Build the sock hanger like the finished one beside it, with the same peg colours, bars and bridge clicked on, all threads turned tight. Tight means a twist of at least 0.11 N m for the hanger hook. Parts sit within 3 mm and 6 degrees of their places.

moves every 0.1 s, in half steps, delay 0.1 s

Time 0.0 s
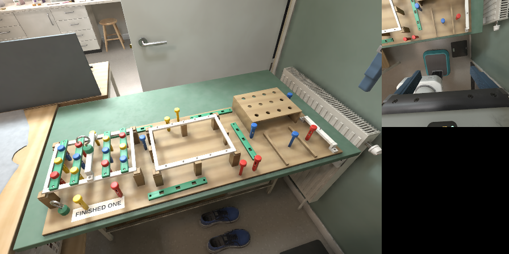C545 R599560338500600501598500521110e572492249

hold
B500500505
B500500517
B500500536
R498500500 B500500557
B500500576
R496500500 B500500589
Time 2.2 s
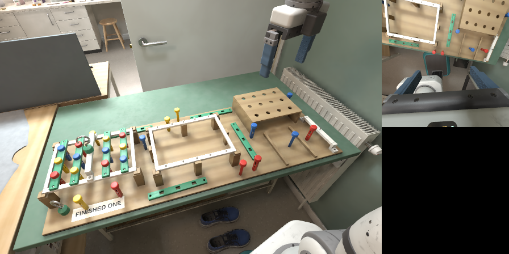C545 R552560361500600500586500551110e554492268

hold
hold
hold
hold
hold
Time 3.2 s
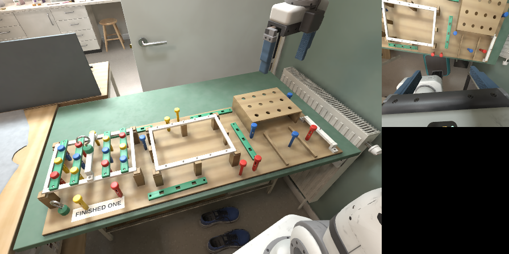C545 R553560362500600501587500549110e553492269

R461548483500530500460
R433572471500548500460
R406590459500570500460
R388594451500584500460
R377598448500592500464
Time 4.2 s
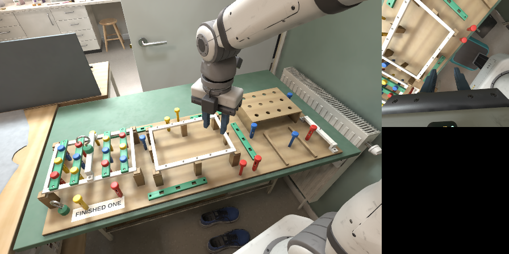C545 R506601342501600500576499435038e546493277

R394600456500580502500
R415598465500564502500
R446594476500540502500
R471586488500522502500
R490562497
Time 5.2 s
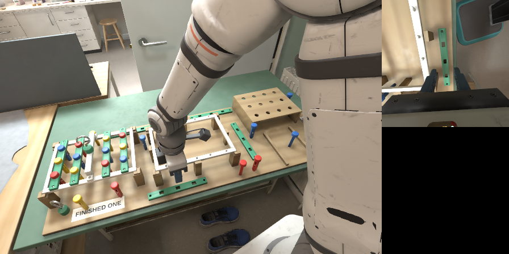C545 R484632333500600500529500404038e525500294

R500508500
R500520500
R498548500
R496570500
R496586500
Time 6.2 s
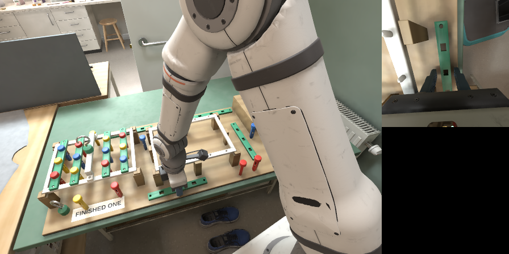C545 R483654333500600500528500404034e511511307

hold
hold
hold
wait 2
R500486500
R500466500
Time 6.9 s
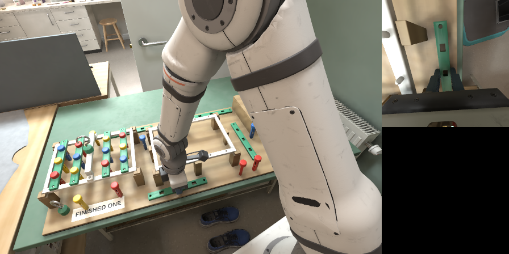C545 R483654333500600500529500404022e511510307

R498430502
R498400504500496500500
R493382513500482500500
R490384525500464500500
R478404546500438500500
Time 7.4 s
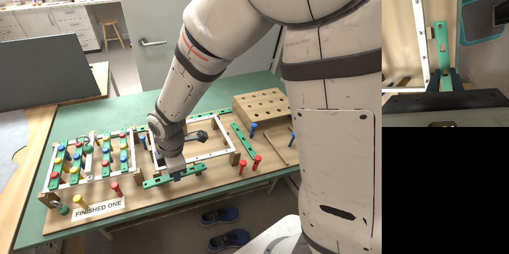C545 R482630335499600500540500408022e525500294

R471430563500416500500
R466464575500402500500
R464488579500396500500
R462502579500392500500
R464508577500394500500
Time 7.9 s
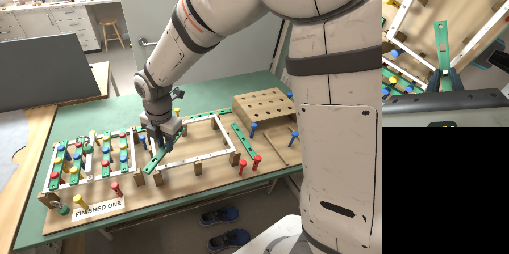C545 R474620353500600500595500468022e523503300

R469526569500406500500
R474546556500422500500
R483550537500448500500
R489538519500472500500
R498518506502490502500
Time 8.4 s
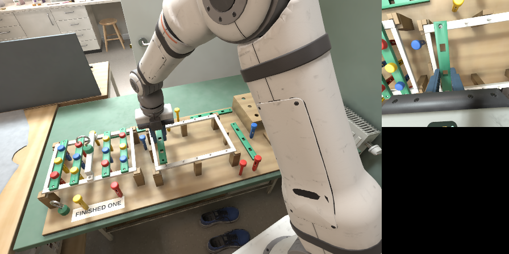C545 R468629365501600499597500525022e515511312

R500506500
hold
hold
R500502500
R502506500
R502510500502500500500
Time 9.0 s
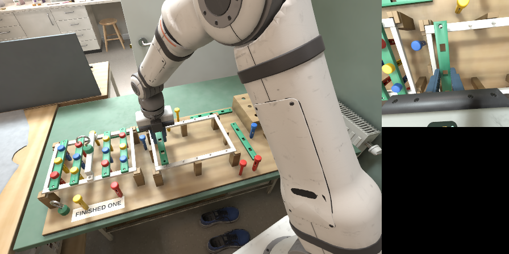C545 R468631366500600500597500526022e514512312

R502510500
R502510498
R500512500
R500512500
R500512500
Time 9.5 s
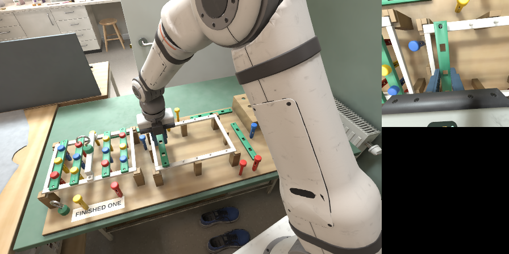C545 R468634366500600501597500526022e513513313

R502512498
R502516500
R500520500
R500524500
R500526500
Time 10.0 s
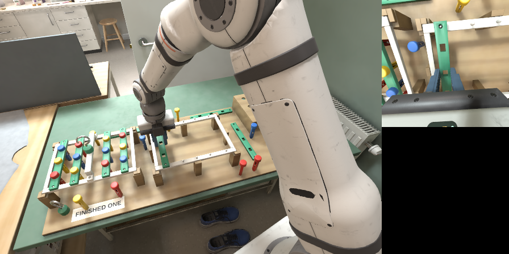C545 R468634366500600501597500526022e513513314

hold
hold
R500512500
R500502500
R500498500
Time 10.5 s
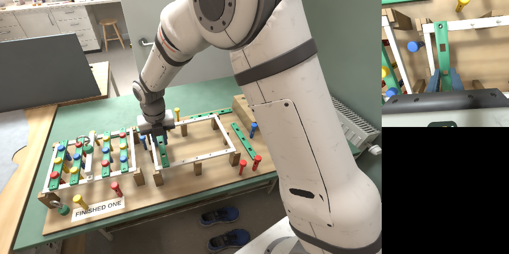C545 R468634366500600501597500526022e513513313

R500498500500500500510
hold
hold
hold
R500498500
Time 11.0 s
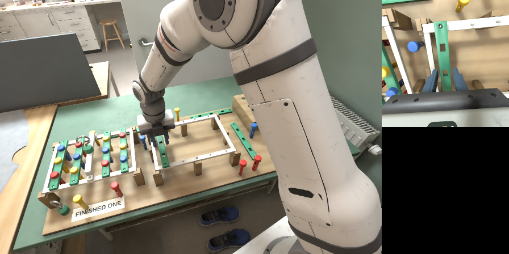C545 R468634366500600501597500526032e513513313

R500488500
R496476502500504500506
R485468513498518500500
R468470527496536498500
R444482549494562498500
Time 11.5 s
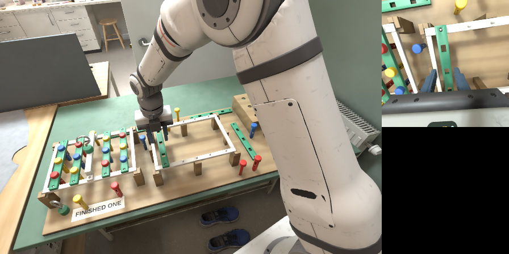C545 R465629368500600500599500514038e513513313

R423494566494586500500
R408500578494600502500
R402502582494606502500
R400506584494610504500
R402512584496608506500
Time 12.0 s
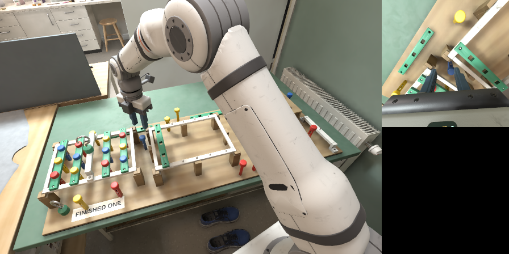C545 R443628387496600495577499436038e501530327

R414516575498596506500
R429518562498578506500
R453514540500552506500
R474510522500528504500
R491502509500512502500
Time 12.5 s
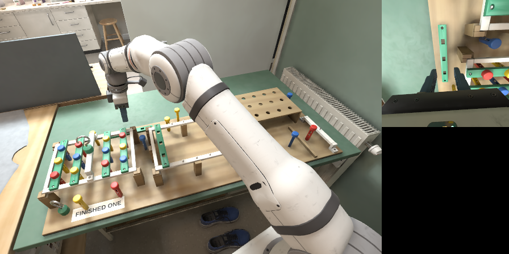C545 R428632400490599497528500404038e493548335

hold
hold
hold
hold
hold
R500508498502500498500
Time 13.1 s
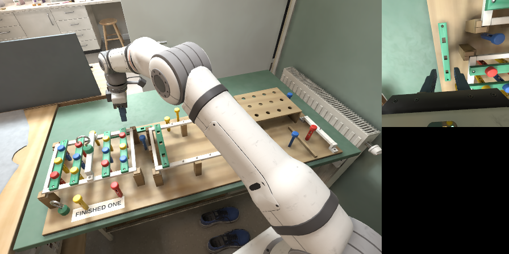C545 R427632401489599497526500403038e493549335

R500520498502500496500
R500548496503500490500
R502572498505500486500
R502586498505498488500
R500582500503498492500
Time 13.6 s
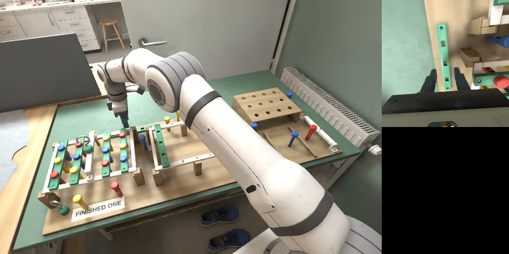C545 R427645400498600500526500404038e489556336

R500560500
R500536498500500498474
R500514498
hold
hold
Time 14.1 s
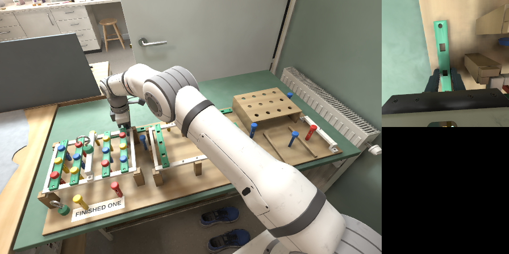C545 R427654400500600500527500404023e487562337

hold
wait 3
R502484500
R502464500
R502428500
R506400496500496500500
